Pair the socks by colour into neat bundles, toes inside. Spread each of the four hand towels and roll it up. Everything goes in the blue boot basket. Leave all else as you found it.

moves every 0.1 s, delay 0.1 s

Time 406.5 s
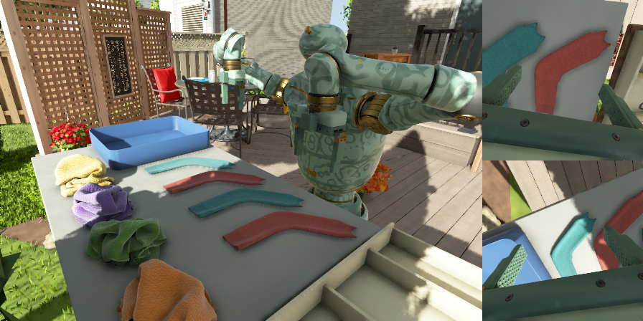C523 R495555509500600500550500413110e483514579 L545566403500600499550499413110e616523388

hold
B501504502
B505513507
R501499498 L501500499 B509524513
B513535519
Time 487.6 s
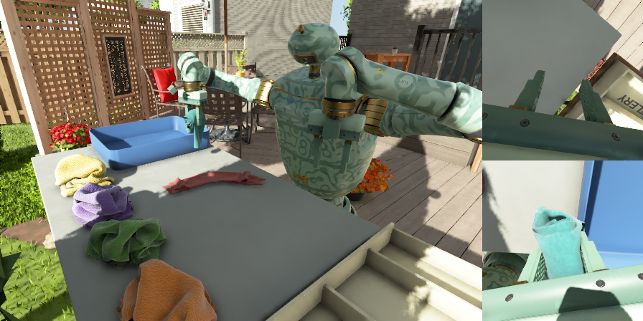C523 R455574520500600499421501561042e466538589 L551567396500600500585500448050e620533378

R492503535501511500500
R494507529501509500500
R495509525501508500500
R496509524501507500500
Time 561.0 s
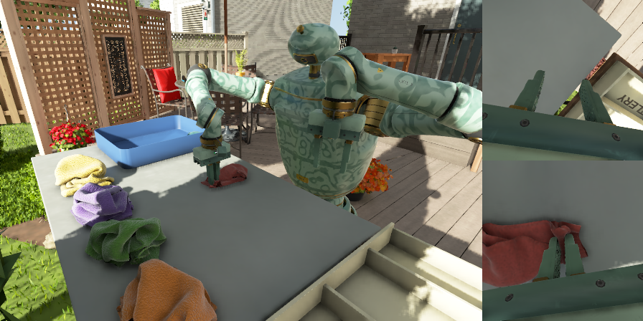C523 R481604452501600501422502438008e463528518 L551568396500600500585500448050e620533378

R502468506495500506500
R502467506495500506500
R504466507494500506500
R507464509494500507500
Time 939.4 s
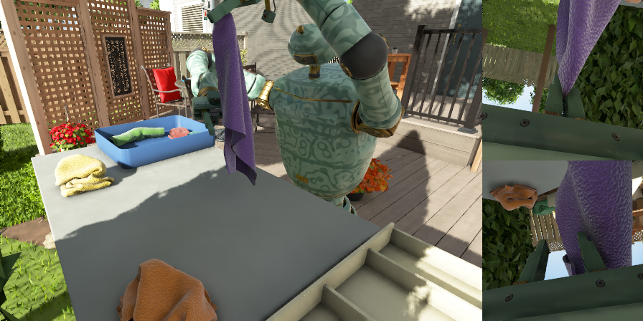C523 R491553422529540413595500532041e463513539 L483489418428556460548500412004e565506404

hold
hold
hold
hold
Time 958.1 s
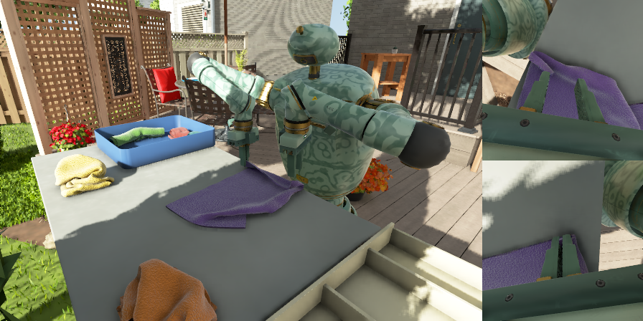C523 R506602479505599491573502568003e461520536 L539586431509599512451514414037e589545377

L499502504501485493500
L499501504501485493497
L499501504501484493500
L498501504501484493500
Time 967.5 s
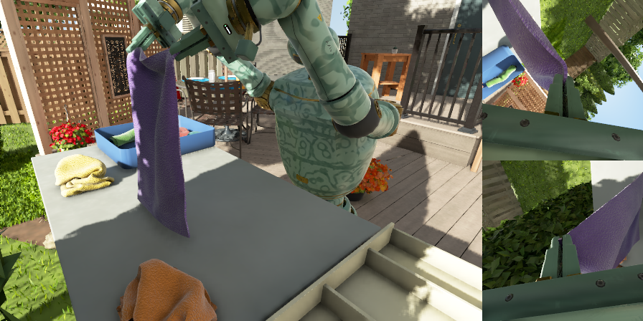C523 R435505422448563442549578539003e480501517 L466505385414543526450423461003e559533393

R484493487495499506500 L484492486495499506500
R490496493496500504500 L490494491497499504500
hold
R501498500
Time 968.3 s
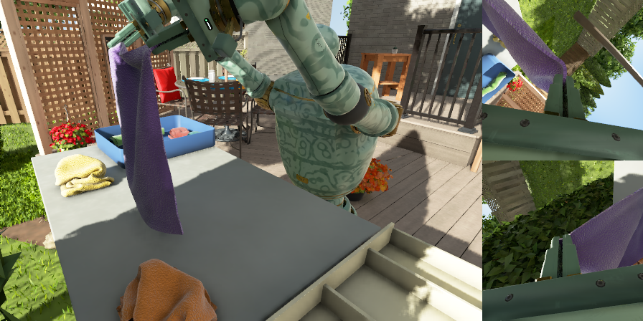C523 R429503417444556438544583535003e480503513 L460503380410538524456417465003e557529396

hold
L501498501
L502498501
hold
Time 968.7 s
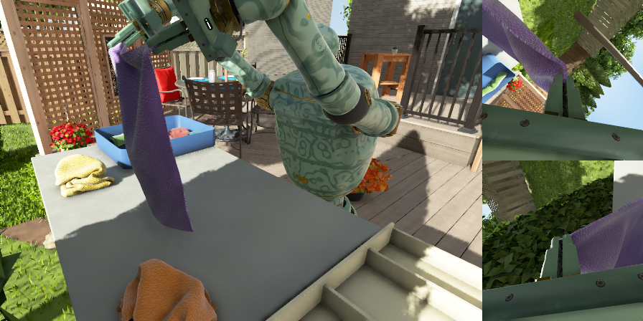C523 R429503417444556438544583535003e480503513 L460503380410538524456417465003e557529396

hold
hold
hold
hold
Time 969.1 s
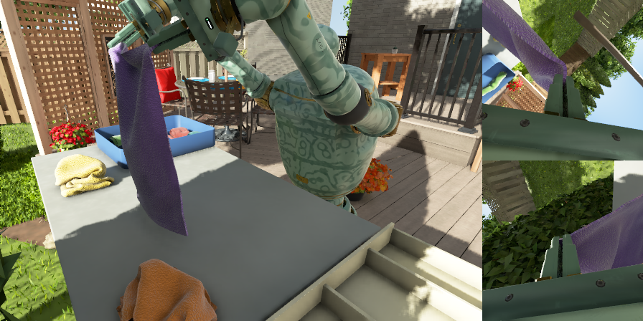C523 R429503417444556438544583535003e480503513 L460503380410538524456417465003e557529396

hold
hold
hold
hold
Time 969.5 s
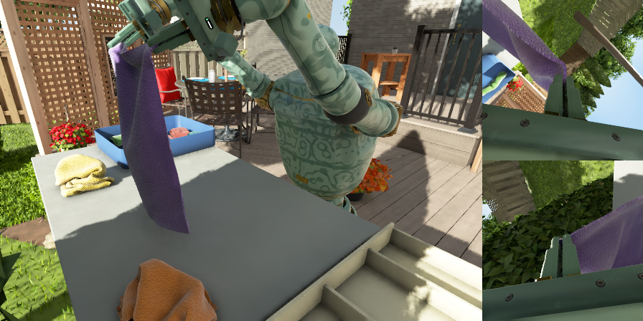C523 R429503417444556438544583535003e480503513 L460503380410538524456417465003e557529396

hold
hold
hold
hold
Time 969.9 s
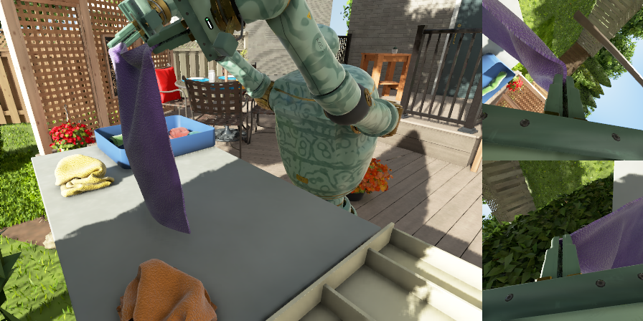C523 R430503417444556438544583535003e480503513 L460503380410538524456417465003e557529396

hold
hold
hold
hold
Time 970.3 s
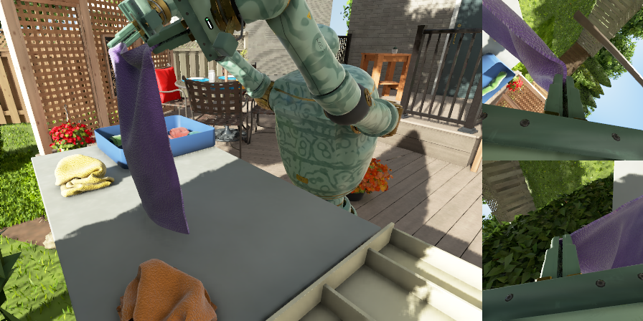C523 R430503417444556438544583535003e480503513 L460503380410538524456417465003e557529396

hold
hold
hold
hold
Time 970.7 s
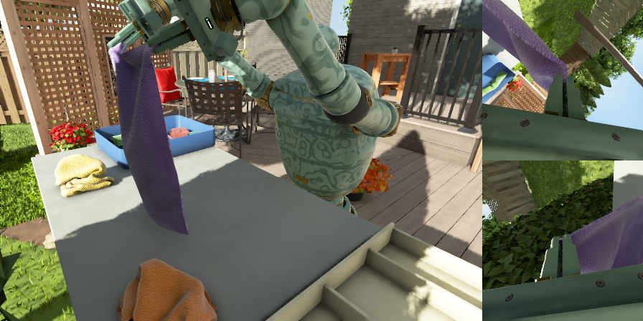C523 R430503417444556438544583535003e480503513 L460503380410538524456417465003e557529396

hold
hold
hold
hold
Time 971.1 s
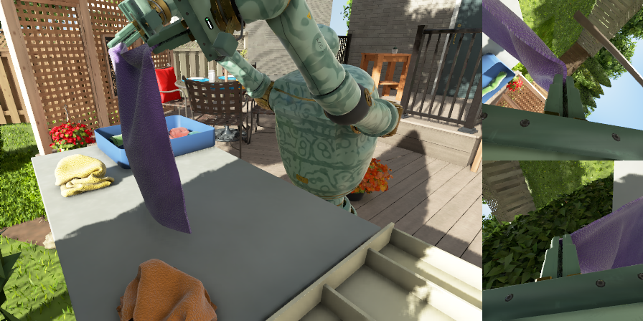C523 R430503417444556438544583535003e480503513 L460503380410538524456417465003e557529396

hold
hold
hold
hold
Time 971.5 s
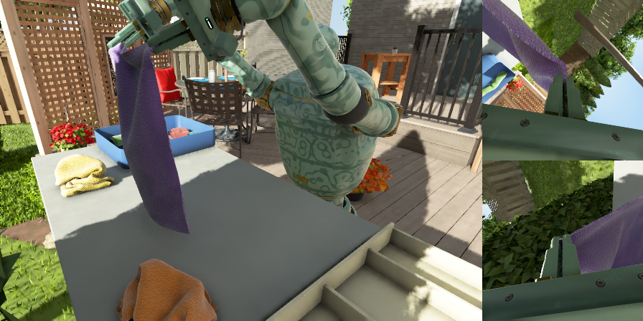C523 R430503417444556438544583535003e480503513 L460503380410538524456417465003e557529396

hold
hold
hold
R503507504500500500500 L503508502501500499500
R505516507501499499500 L506517503502500498500
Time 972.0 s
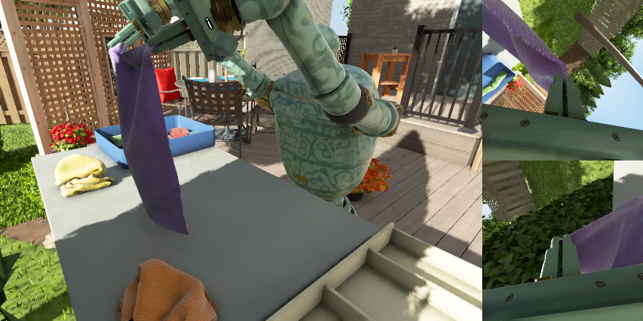C523 R430504417444556438544583535003e479503515 L461504381411538524456418465003e557531395

R504519507502499498500 L508520503502500498500
R505518507502500497500 L508520503501500498500
R506518508502500497500 L508520503501500498500
R506519509502500497500 L509521505502500497500
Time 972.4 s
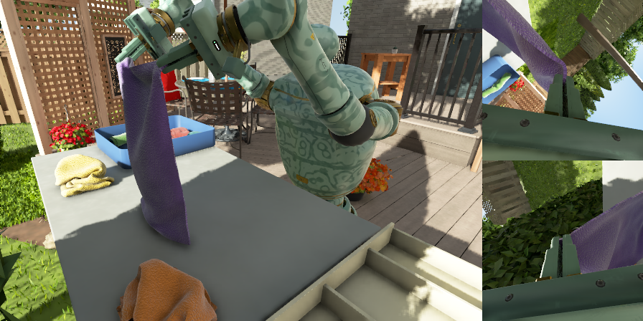C523 R432513420447559440547580537003e475504521 L464513382411540524454420462003e560541390

R512525513504500496500 L514525510503500495500
R520529517506500494500 L521530515504499493500
R523530519506501493500e496497517 L524532518505499491500
R523531520507501493500 L524532519505499491500
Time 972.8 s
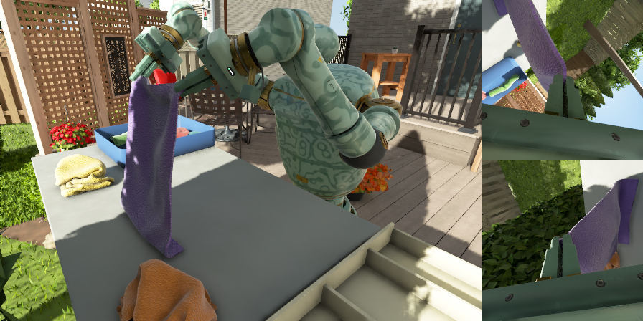C523 R439526427451567444553574542003e472504528 L472525387415546525448427457003e567553385

R523532520507501493500 L524533519505499491500
R524533520507501493500 L524533518505499491500
R525532521507501493500 L525533519504499490500
R527531522507501492500 L527533521503499489500
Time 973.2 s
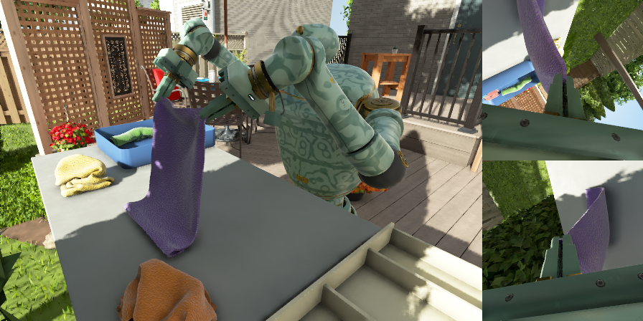C523 R449540436457577452560564548003e470504534 L482540395421555526440437451003e577561381

R529532522508500492500 L528533522503498488500
R528532522508500492500 L528534522503498488500
R528532522507500492500 L528533522503498489500
R528532522507500491500e496504506 L528533522503497489500
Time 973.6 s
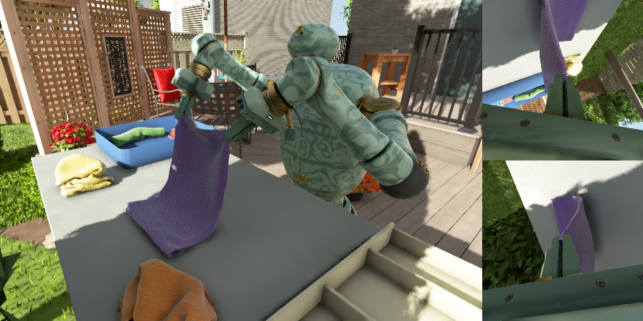C523 R461554445466585461567551554003e468506538 L494554404429566525433449446003e588565378

R527531521507500492500 L527531521502498488500
R526529520507499493500 L526529520501499488500
R526528520506499493500 L525529519500499488500
R525527520506499493500 L524529519500499488500e508501499
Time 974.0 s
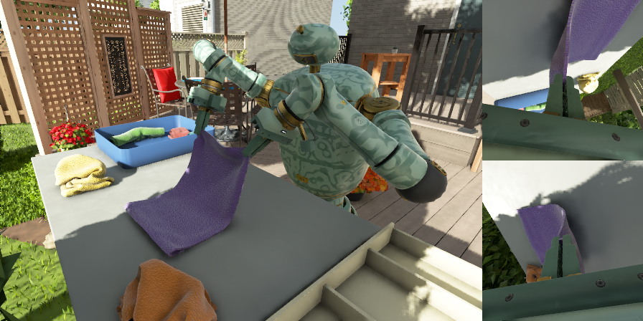C523 R473568454476592469571538559003e466509540 L506568413440577524427461443003e595565377

R525528520506499493500 L525528519500499488500e506501499
R525528519506499493500 L525528520500499488500
R525528520507498493500 L525528519500499488500
R525527520507498493500 L525527519500499488500
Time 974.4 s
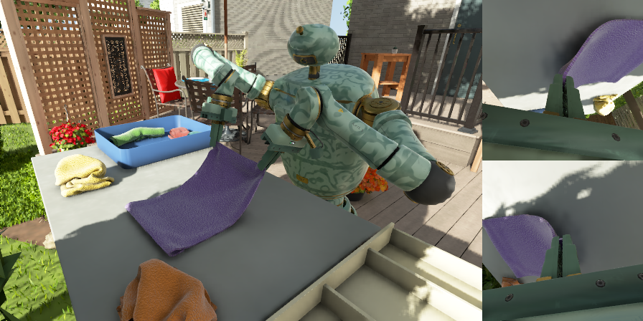C523 R483580463486596477573526563003e463513541 L516581421454586523423474442003e599566376

R526527520506499493500e496509496 L526527520500499488500
R525527520506499494500e496508496 L525527519500499488500
R522523518505499494500e496510496 L522523516499499489500
R519519515505499495500 L519519514497500489500
